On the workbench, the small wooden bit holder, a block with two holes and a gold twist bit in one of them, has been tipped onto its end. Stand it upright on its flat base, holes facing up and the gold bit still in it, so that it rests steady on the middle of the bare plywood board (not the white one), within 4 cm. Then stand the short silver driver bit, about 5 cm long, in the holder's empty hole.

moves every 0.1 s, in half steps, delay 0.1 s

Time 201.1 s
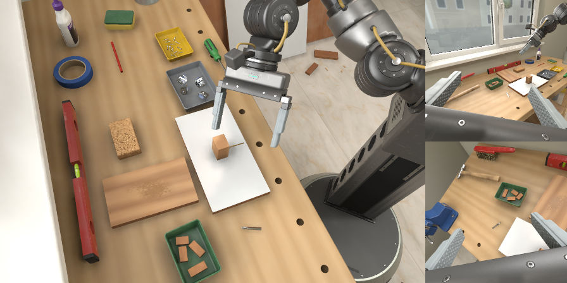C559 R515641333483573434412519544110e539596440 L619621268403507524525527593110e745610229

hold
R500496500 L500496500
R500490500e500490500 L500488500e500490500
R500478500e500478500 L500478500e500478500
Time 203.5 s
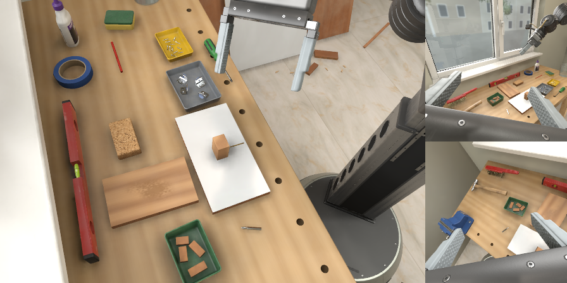C559 R515599333483573434412519544110e539555440 L619580268403507524525527593110e745569230

R500456500e500456500 L502456500e500456500
R500456500e498454500 L502454500e500456500
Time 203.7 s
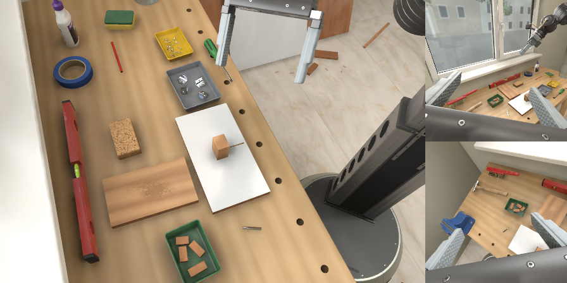C559 R515593333483573434412519544110e539549440 L619574268403507524525527593110e745562230

R500460500e498456500 L500460500e500458498
R500468500e496462501 L500468500e498464498
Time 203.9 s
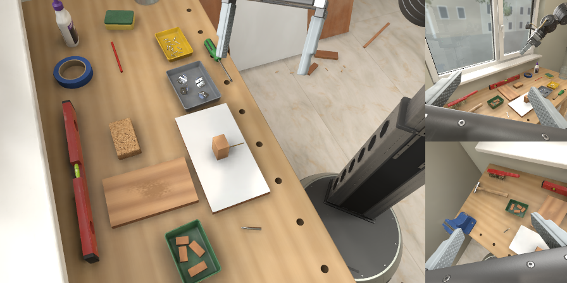C559 R515590333483573434412519544110e539547440 L619571268403507524525527593110e746560230

R500478500e498474500 L500480500
hold
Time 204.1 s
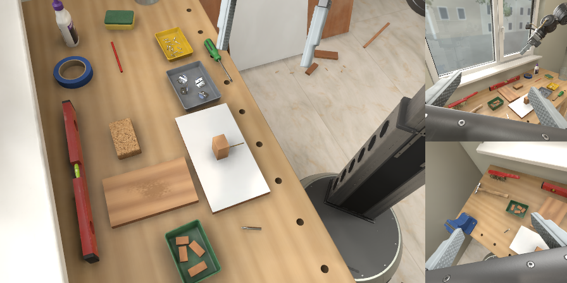C559 R515587333483573434412519544110e539543440 L619568268403507524525527593110e745557229

hold
R500502498
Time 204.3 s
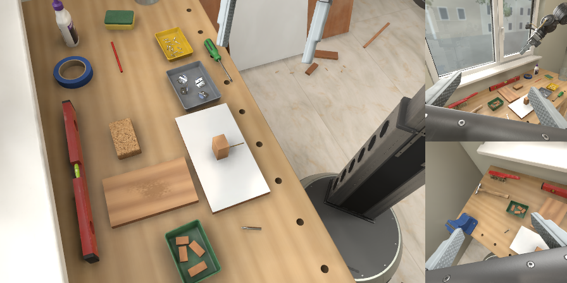C559 R515586333483573434412519544110e539541440 L619567268403507524525527593110e745555229

R493514493500502500500e497490493
R485536485500502500495e491480484
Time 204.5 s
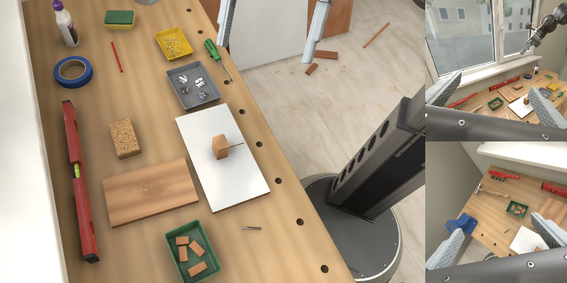C559 R515586332483573434412519544110e538541440 L619567268403507524525527593110e745555229

R469566473502504500500e465488469
R458590463502508500491
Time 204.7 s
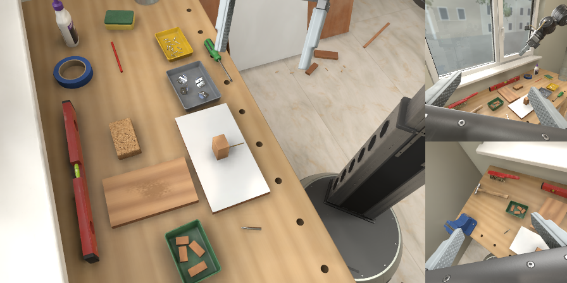C559 R514589331483573434412519544110e538540439 L619566268403507524525527593110e745555229

R451606458502510500500
R451614460502510500496
